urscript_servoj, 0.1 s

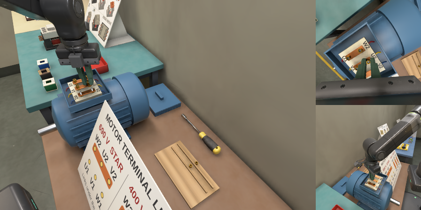R joints -37 33 91 0 56 169, 469 227 256, 0 0 -100, 74 -68 0, 10. Torso joints 496. Base. Camera 270 -278 629, 52 49 -70, 69 -72 1
servoj([-0.6449, 0.5770, 1.5928, 0.0016, 0.9706, 2.9567])
rq_move(232)
set_torso([0.496])
set_base([0.000, 0.000, 0.0000])

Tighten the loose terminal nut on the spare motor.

servoj([-0.6437, 0.5785, 1.5894, 0.0013, 0.9737, 2.9556])
rq_move(197)
